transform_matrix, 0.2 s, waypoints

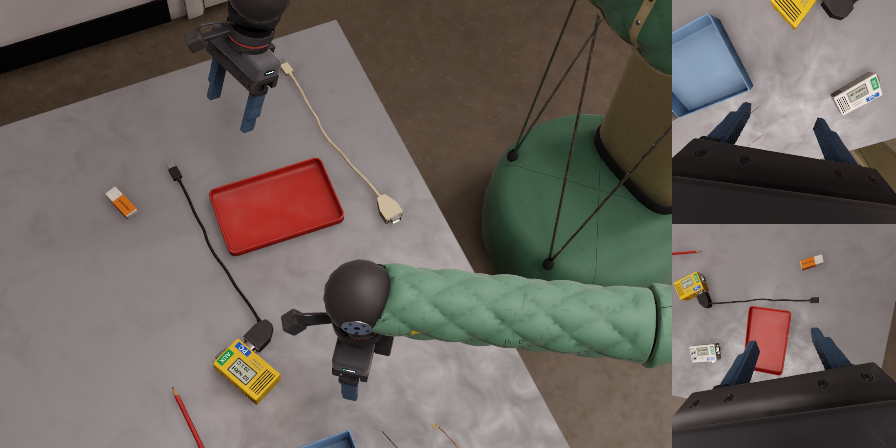R 885 -85 1057, 36 10 -93, 18 -98 -3, 73. L 912 336 982, -1 0 -100, -69 -72 1, 88. Camera 1178 743 2213, -25 -43 -87, -86 50 0
right matrix: 0.914 0.183 0.363 0.885 0.158 -0.983 0.095 -0.085 0.374 -0.030 -0.927 1.057; gripper: 0.073
left matrix: 0.725 -0.689 -0.007 0.912 -0.689 -0.725 -0.003 0.336 -0.003 0.007 -1.000 0.982; gripper: 0.088

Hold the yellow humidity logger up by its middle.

right matrix: 0.858 0.228 0.460 0.881 0.188 -0.973 0.133 -0.061 0.478 -0.028 -0.878 1.057; gripper: 0.066
left matrix: 0.615 -0.789 -0.001 0.953 -0.789 -0.615 0.000 0.306 0.000 0.000 -1.000 0.965
